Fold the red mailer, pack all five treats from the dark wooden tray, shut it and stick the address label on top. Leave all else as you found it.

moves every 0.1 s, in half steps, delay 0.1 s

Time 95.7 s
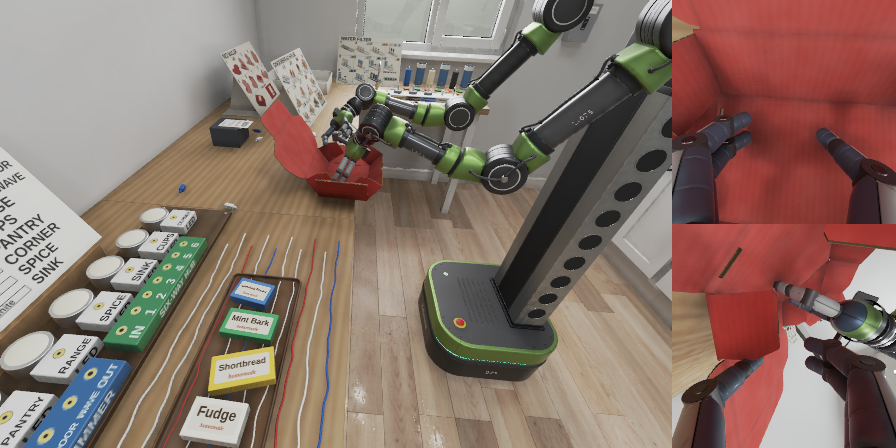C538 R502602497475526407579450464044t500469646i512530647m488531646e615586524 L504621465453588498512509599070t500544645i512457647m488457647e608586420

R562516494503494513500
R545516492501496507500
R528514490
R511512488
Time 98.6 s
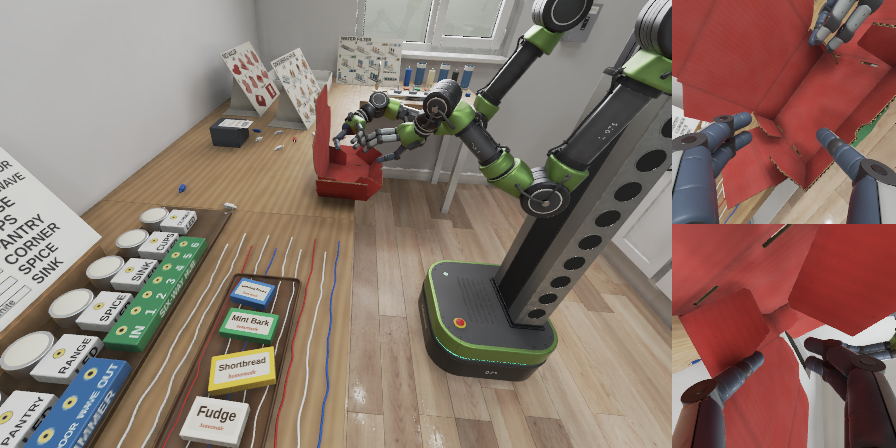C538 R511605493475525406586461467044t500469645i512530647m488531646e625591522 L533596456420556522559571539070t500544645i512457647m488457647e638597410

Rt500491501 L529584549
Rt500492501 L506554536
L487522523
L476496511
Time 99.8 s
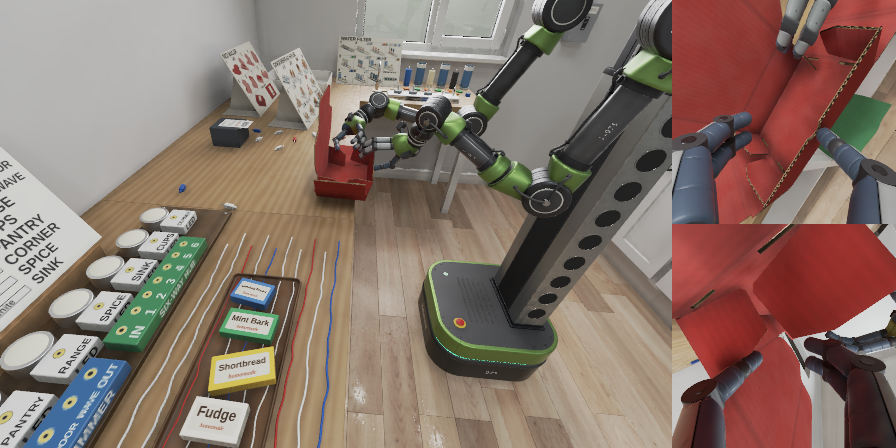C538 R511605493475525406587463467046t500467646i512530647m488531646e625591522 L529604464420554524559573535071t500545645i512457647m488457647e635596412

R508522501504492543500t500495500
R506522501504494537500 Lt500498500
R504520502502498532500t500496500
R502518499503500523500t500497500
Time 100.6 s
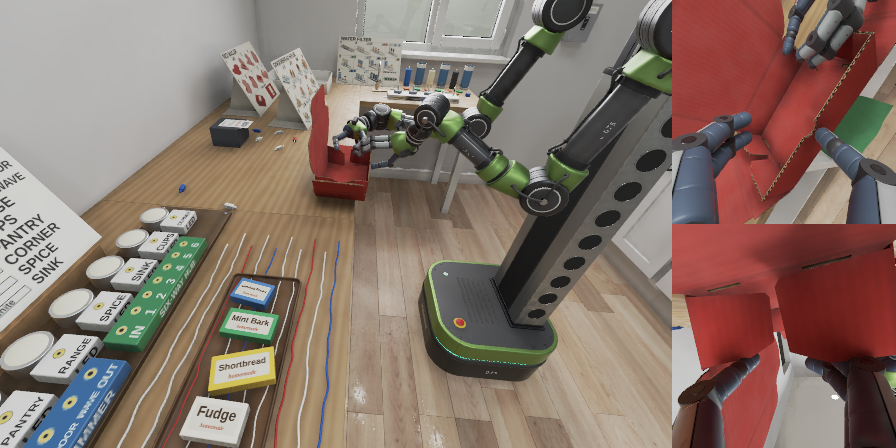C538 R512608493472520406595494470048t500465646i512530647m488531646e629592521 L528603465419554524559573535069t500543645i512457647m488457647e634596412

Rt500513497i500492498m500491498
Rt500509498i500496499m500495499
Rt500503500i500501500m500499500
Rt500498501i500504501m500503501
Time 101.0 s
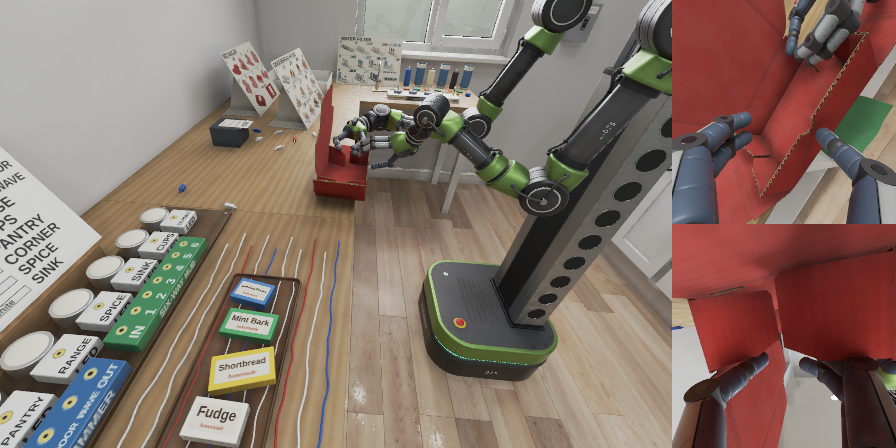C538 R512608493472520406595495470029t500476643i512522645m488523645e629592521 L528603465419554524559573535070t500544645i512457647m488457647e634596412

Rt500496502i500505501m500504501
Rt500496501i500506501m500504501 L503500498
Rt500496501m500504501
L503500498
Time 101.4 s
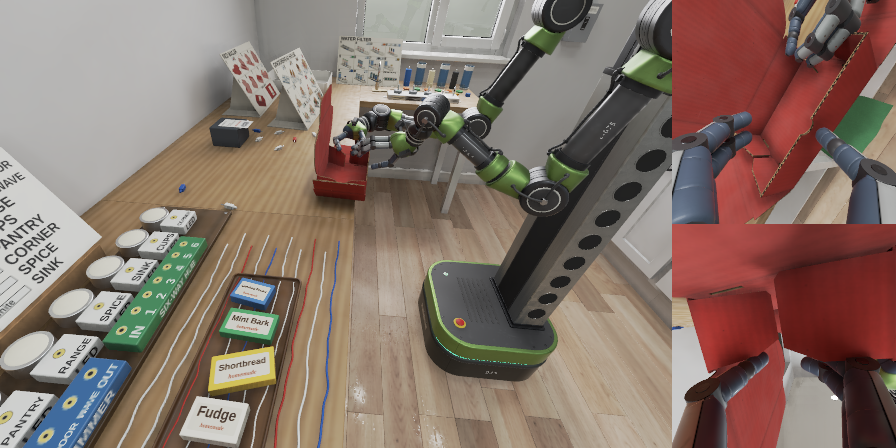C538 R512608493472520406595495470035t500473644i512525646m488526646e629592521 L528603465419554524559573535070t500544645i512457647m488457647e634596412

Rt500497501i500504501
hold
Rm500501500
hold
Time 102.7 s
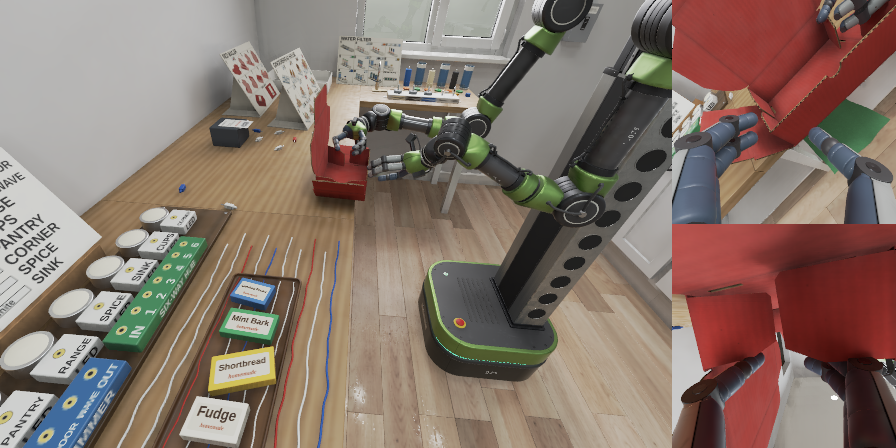C538 R512608493472520406595495471041t500470645i512528647m488529647e628592521 L534606442416548525552560560053t500535645i512464646m488465646e652598404

L500530362580470501500i500499500m500499500
L487534368588478502500
L462532385590492500500i500499500
L436524410584510497500
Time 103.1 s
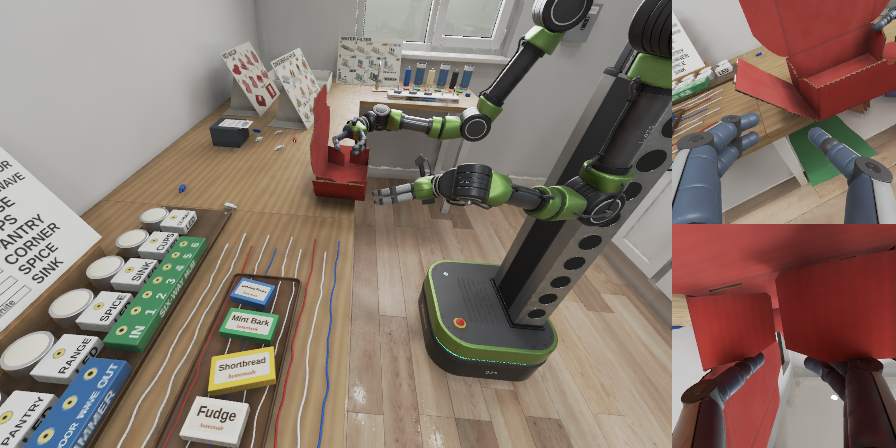C538 R512608493472520406595495471042t500470645i512528647m488529647e628592521 L534611418412536529540525588054t500536645i512465647m488465647e659597407

L407512444569534494500
L383498481551556490500
L389484511537558486500
L421474532529544479500
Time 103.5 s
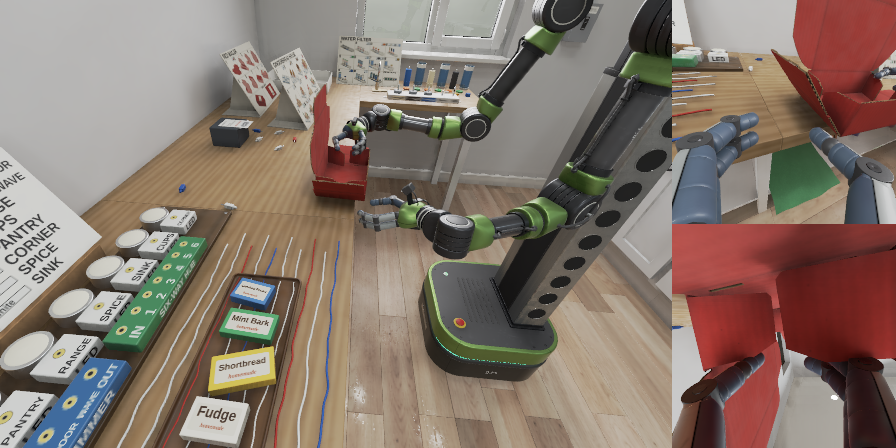C538 R512608493472520406595495470042t500470645i512528647m488529647e628592521 L521614411420524555555492583055t500537645i512464647m488465646e631595396

L458472544525526470500
L485472548523514464500
L495476542519508467500
hold
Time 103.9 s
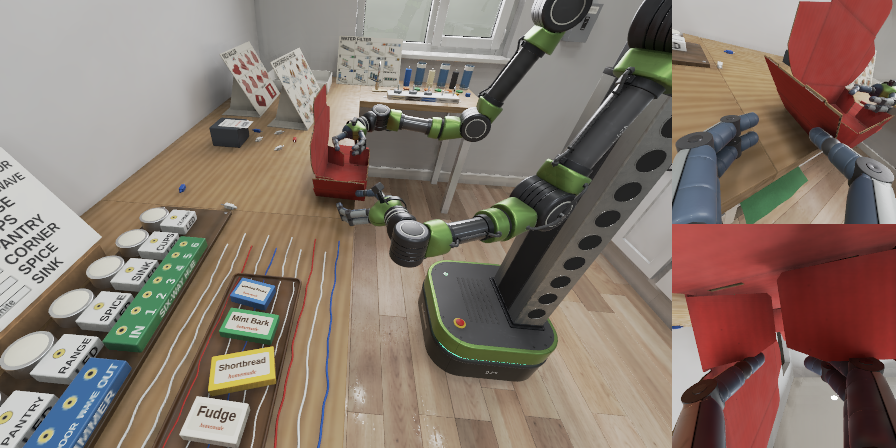C538 R512608492472520406595495470042t500470645i512529647m488529647e628592521 L513610417433526570564472571055t500537645i512464647m488465646e620592394

hold
L499498506t500500501
hold
hold
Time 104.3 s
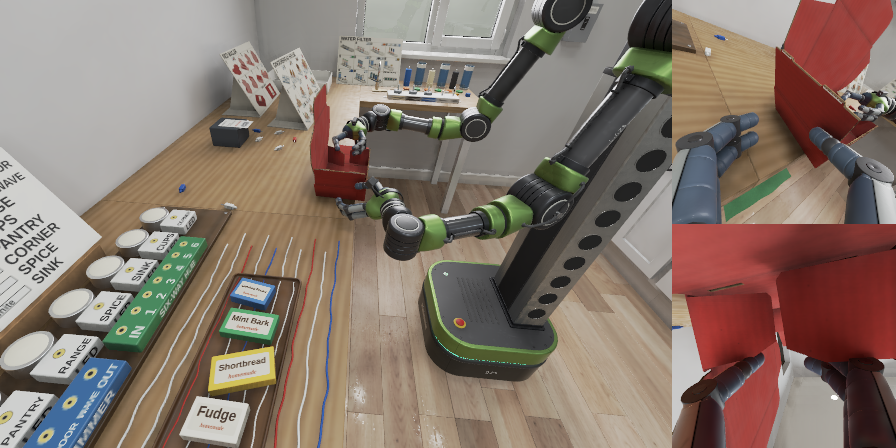C538 R512608492472520406595495471042t500470645i512529647m488529647e628592521 L513608419436528572563464569055t500537645i512464647m488465646e619592394

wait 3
L500498503
hold
hold
L504498512509492483500
L509498521517486464500t500500499
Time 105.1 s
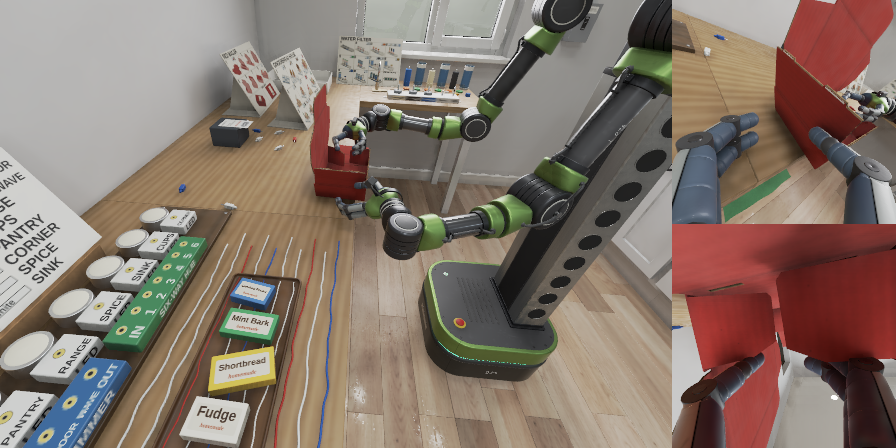C538 R512608492472520406595495471042t500470645i512529647m488529647e628592521 L513608420436528572563464569055t500536646i512464647m488465646e619591394

L514498530526482449500
L516498533529480444500
L517496538534478443500t500501500
L518494542535476444500
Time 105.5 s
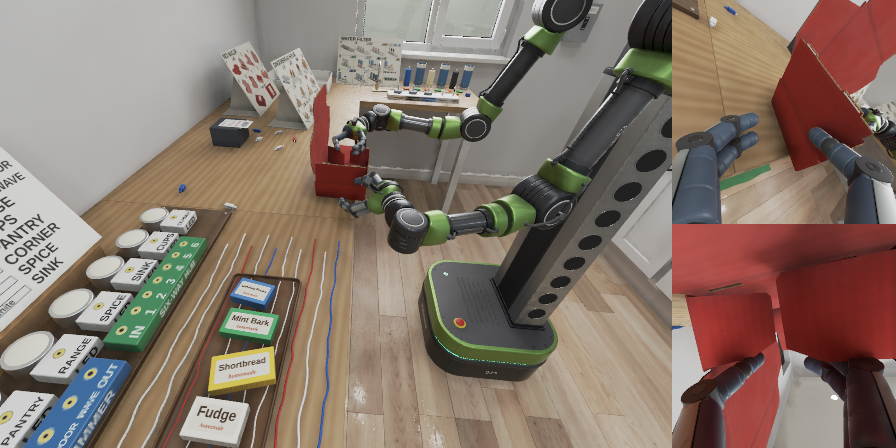C538 R512608492472520406595495471042t500470645i512529647m488529647e628592521 L514608424438535570545442568054t500536645i512464647m488465646e623593396

L519492546536472446500
L519492549539472449500
L517492553538482457500t500502500
L512494557536494469500
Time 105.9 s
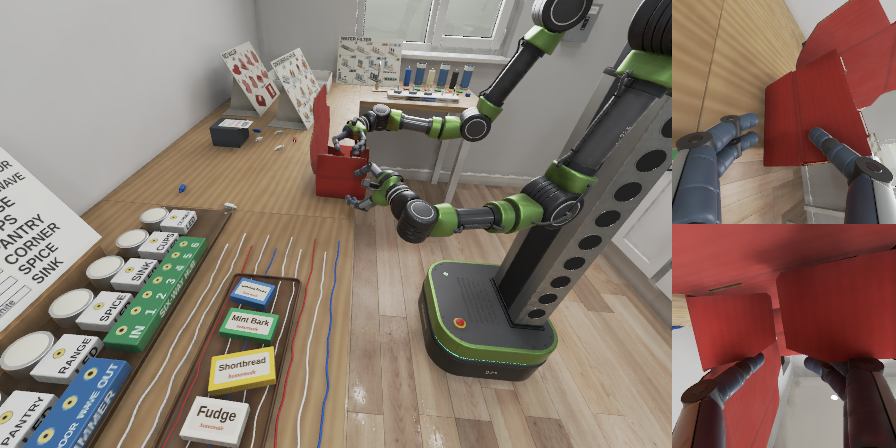C538 R512608492472520406595495471042t500470645i512529647m488529647e628592521 L517608431439539569516421559054t500536645i512464647m488465646e631596400

L508496558517504479500t500502501
L502500554493510488500
L500504548467512493500
L500508541446514497500
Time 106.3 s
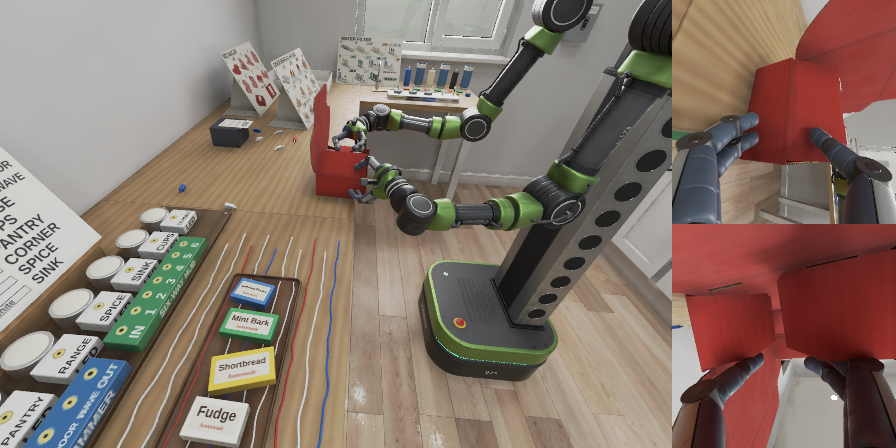C538 R512608492472520406595495471042t500469645i512529647m488529647e628592521 L518607439445543572506416554055t500537646i512464647m488465646e633596402

L501518533435516495500
L500524526435516493500
L500520516451512493500
hold
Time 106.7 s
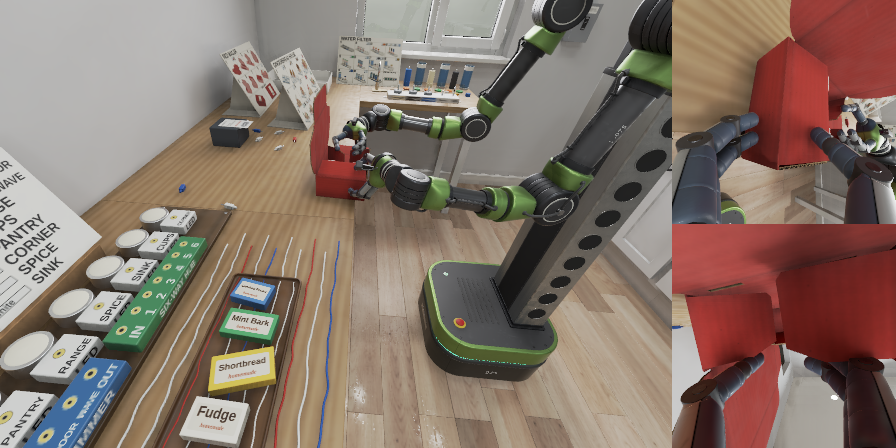C538 R512608492472520406595495471042t500469645i512529647m488529647e628592521 L518611444452565559510437577057t500538646i512464647m488464646e629595403

Lt500499500
L501502502
hold
hold
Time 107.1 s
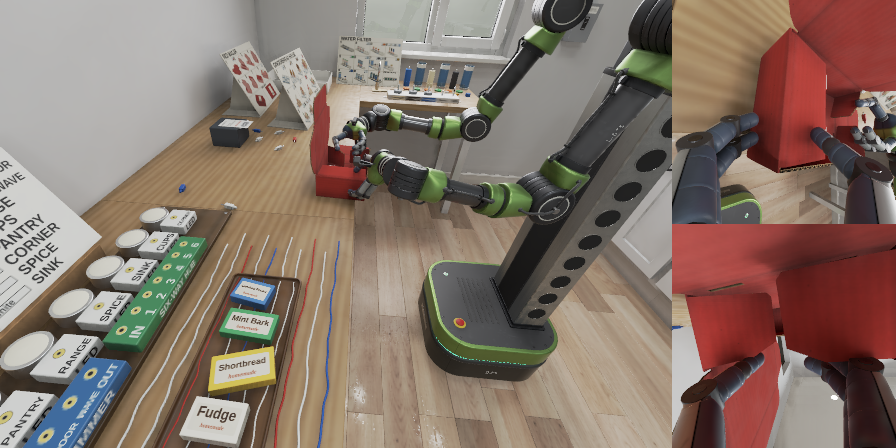C538 R512608492472520406595495471042t500470645i512529647m488529647e628592521 L518611444453568556510441580056t500538646i512464647m488464646e628595403

Lt500498499
L501502502497502500500t500500499i500504500m500504500
L500508503488504497500i500505500m500505500
L501512504478506495500i500505500
L499514506469508494500i500505500m500499500
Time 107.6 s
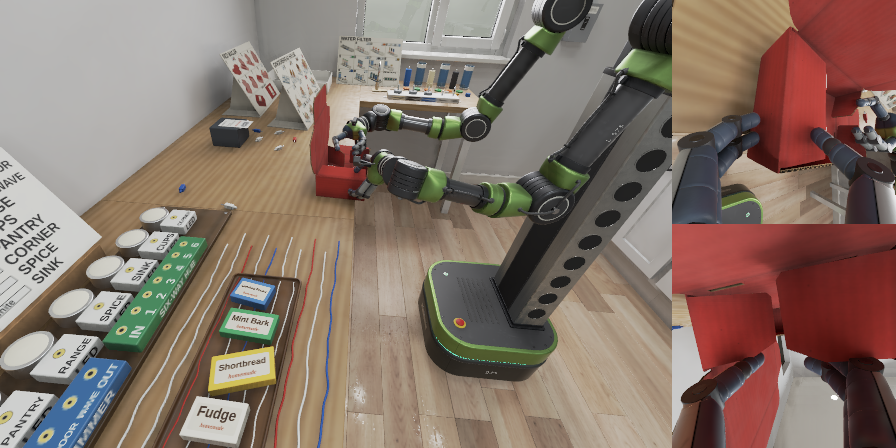C538 R512608492472520406595495471042t500470645i512529647m488529647e628592521 L518612444454570554510443582054t500538645i512468647m488467647e627595403

L501514504465506495500i500505500
L500512503465506495500t500500501i500505500m500498500
L498510501466504496500i500505500
L499508498468504495500i500505500
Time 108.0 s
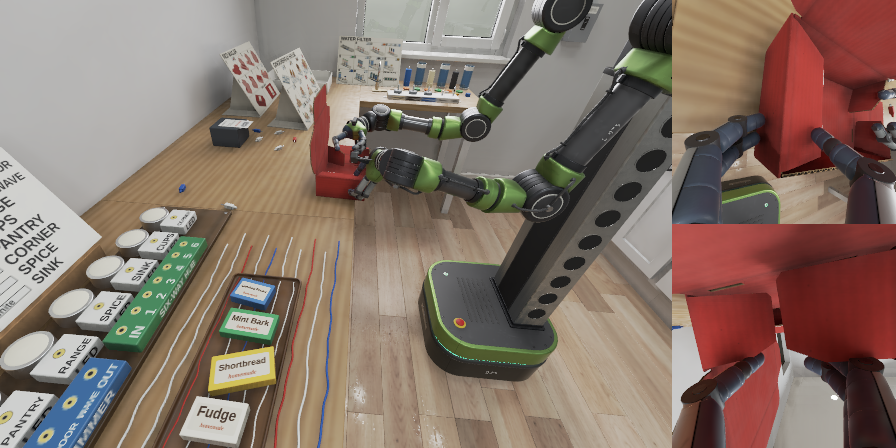C538 R512608493472520406595495471042t500470645i512529647m488529647e628592521 L518614444458579545512456589052t500539645i512472647m488466646e624594404

L499510498468502495500i500505500
L499508498468502495500t500499500i500505500
L499508498469502496500t500499500i500505500
L500506497469502496500i500505500
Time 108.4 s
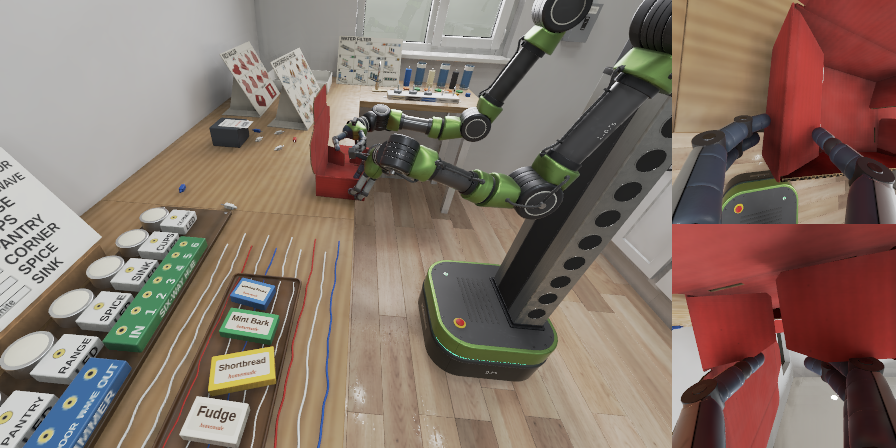C538 R512608493472520406595495471042t500470645i512529647m488529647e628592521 L518615444461586532512471595051t500540646i512478647m488466646e622593406

L499506496471502495500i500502500
L499506496471502495500t500494499i500504498m500504499
L499506496471500495500
L499504496471500495500t500493499i500503499m500505500
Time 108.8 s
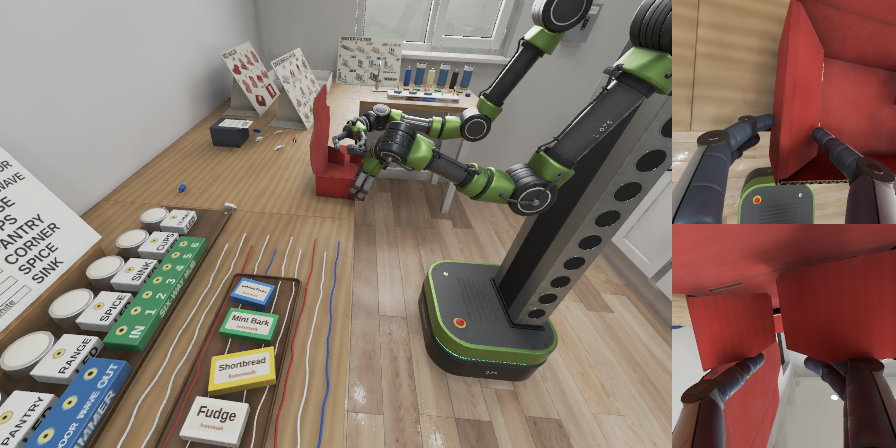C538 R512608493472520406595495471042t500470645i512529647m488529647e628592521 L518616443463591518513485598048t500539646i512482647m488466646e619592408

L499504496472500497500i500502500
L499502496478500497500t500495500i500502500m500503500
Lt500495500i500503500m500503500
Lt500495500i500503500m500503500
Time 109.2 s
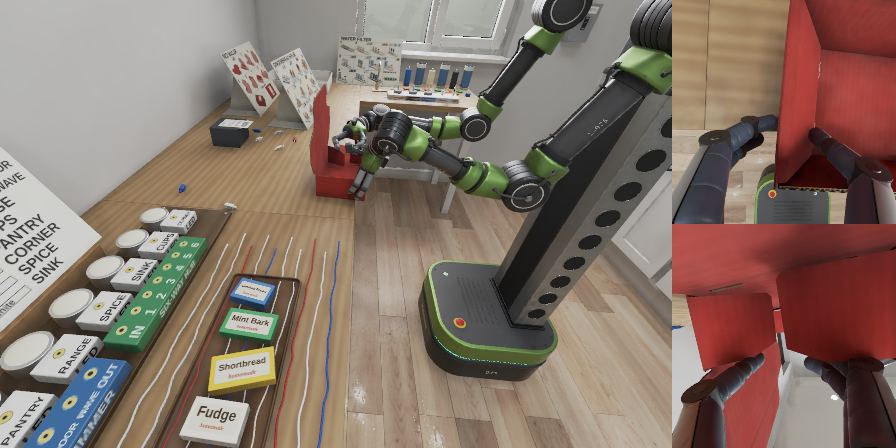C538 R512608493472520406595495471042t500470645i512529647m488529647e628592521 L518617442465593505513499599040t500535645i512485645m488471646e616591410

Lt500495500m500503500
Lt500495500i500503500m500503500
Lt500495500
R502500499500500500500 Lt500494499i500503500m500502500
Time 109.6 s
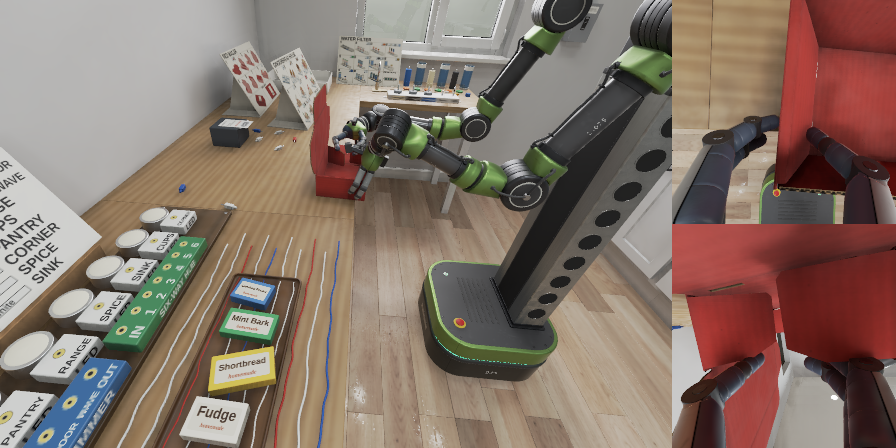C538 R512608493472520406595495471042t500470645i512529647m488529647e628592521 L518617442465594502513502599034t500532645i512487646m488475646e616591410

Lt500493498i500504499m500503499
Lt500492498i500505498m500504499
R502500499 Li500506498m500504499
Lt500493499i500507498m500504500
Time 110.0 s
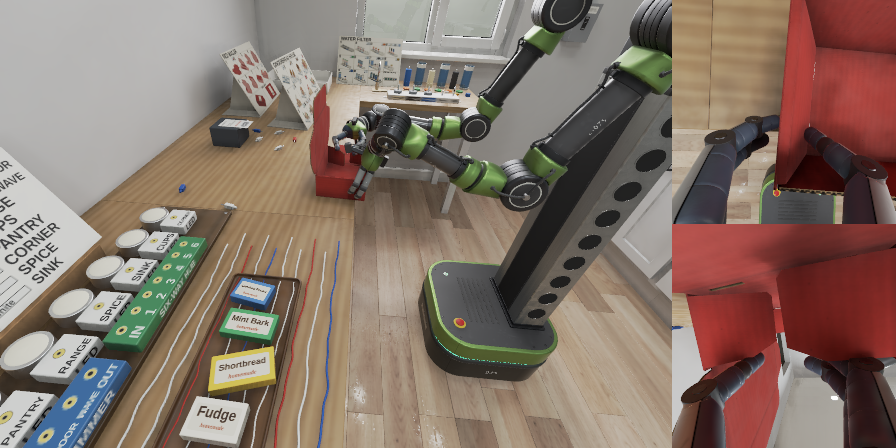C538 R512608493472520406595495471042t500470645i512529647m488529647e628592521 L517617442465594502513502599030t500530645i512488646m488477645e616591410

Lt500493499i500508498m500504500
Lt500492498i500509497m500504499
Lt500491498i500511496m500504499
R502502499 Lt500491498i500512496m500504499
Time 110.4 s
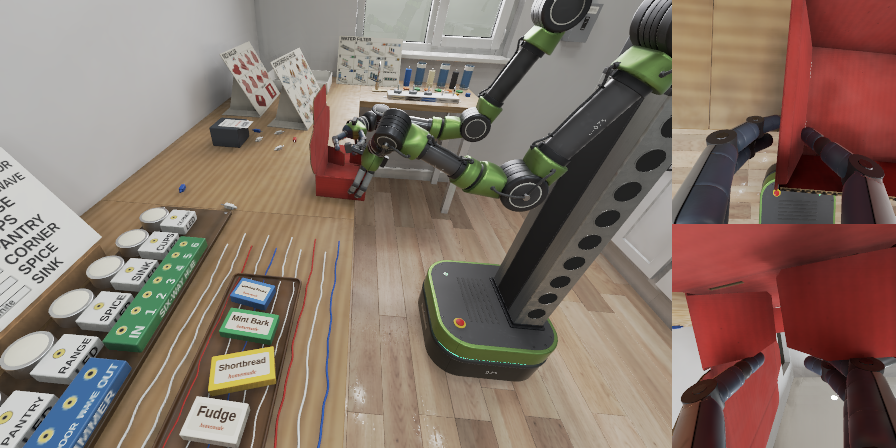C538 R512608493472520406595495471042t500470645i512529647m488529647e629592521 L517617442465594502513502599024t500526644i512489646m488482645e616591410

R504508499 Lt500490498m500504499
R506512498498500501500 L502498499t500489497i500514495m500504499
R506514498 Lt500488497i500515494m500504499
Lt500487496i500517493m500504499
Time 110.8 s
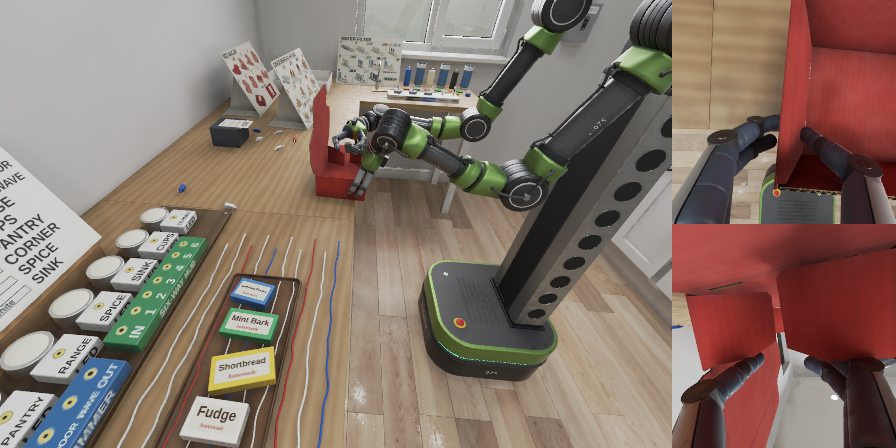C538 R512608492472519406595495470043t500469645i512529647m488529647e629592521 L518617442465594502512502599020t500525644i512489646m488486644e616591410

Lt500486496m500504499
Lt500485496i500519492m500504499
L500500500
Lt500484495i500521491m500505498
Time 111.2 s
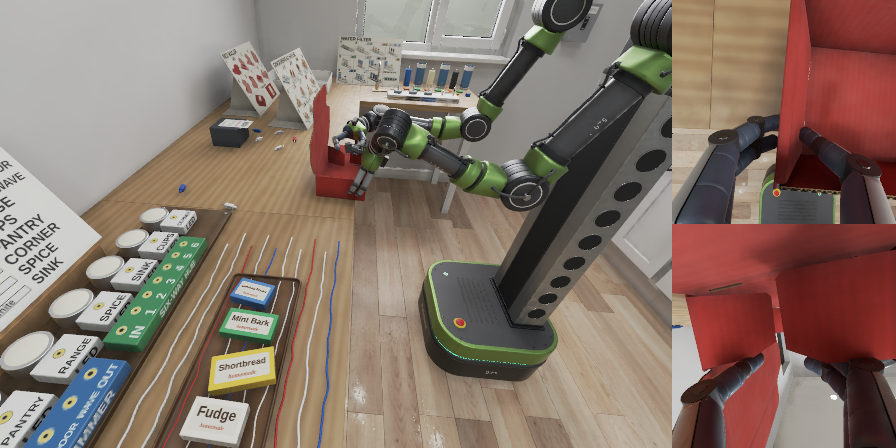C538 R512608492472520406595495470043t500469645i512529647m488529647e629592521 L518617442465594502512502599018t500524644i512490647m488488644e616591410

hold
Lt500482494i500523490m500507498
hold
Lt500481493i500524488m500507497
hold
Lt500479492i500525487m500508496
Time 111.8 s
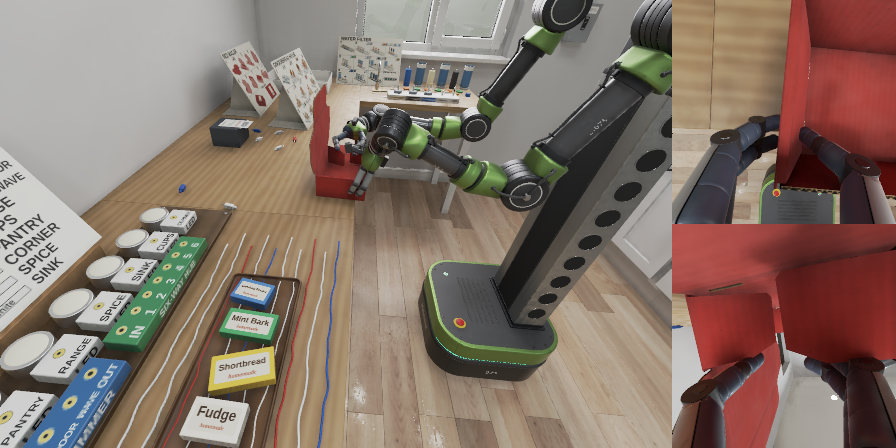C538 R512608492472520406595495470043t500469645i512529647m488529647e628592521 L518617442465594502512502599017t500524644i512490647m488489644e616591410

hold
Lt500478491i500526486m500509496
hold
Lt500477491i500527485m500510496
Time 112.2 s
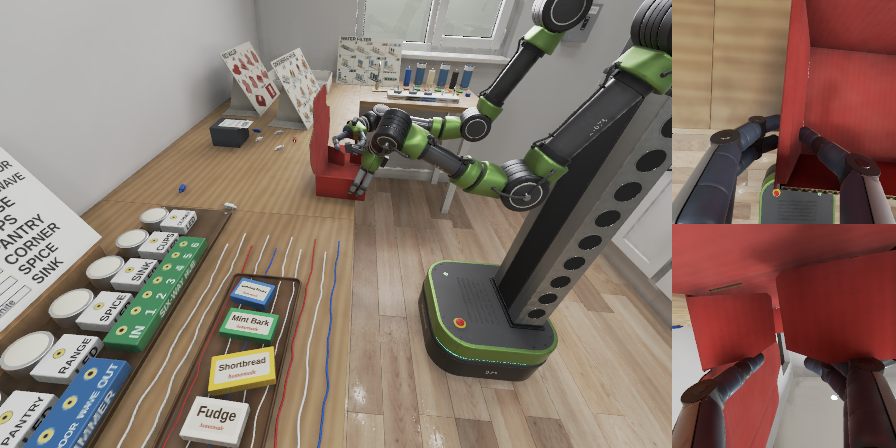C538 R512608492472520406595495470043t500469645i512529647m488529647e628592521 L518617442465594502512502599016t500523644i512491647m488490643e616591410

hold
Li500528484m500510495
Lt500484493i500528484m500512495
Lt500483493i500529484
